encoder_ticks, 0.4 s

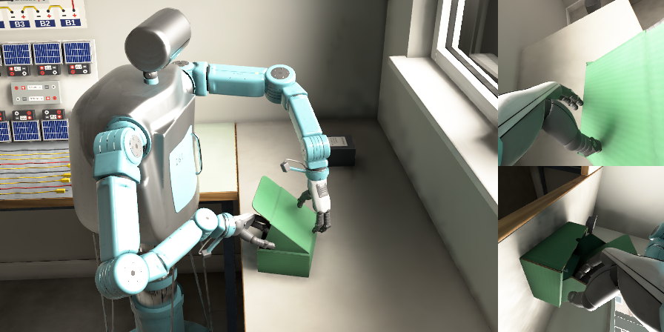R joints 22 49 -64 131 -19 -36 -10, 402 -84 910, 87 1 -49, 3 100 8, 26, tips 15 26 124, 21 67 125, 4 67 125. L joints 95 13 -110 78 91 -62 22, 486 43 913, -34 33 -88, -63 61 47, 75, tips 15 -1 124, 21 -91 126, 4 -92 126. Torso joints 337. Base. Camera 659 -1433 1898, -20 85 -48, 98 22 -2
2297,2601,1314,3540,1837,1636,1933,26,15,26,124,21,67,125,4,67,125,3134,2191,800,2931,3078,1339,2297,75,15,-1,124,21,-91,126,4,-92,126,337,0,0,2048

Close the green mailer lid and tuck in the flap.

2288,2608,1316,3557,1832,1628,1933,26,15,26,124,21,68,125,4,66,124,3131,2190,799,2930,3077,1340,2294,76,16,-3,124,22,-98,125,4,-92,126,337,0,0,2048
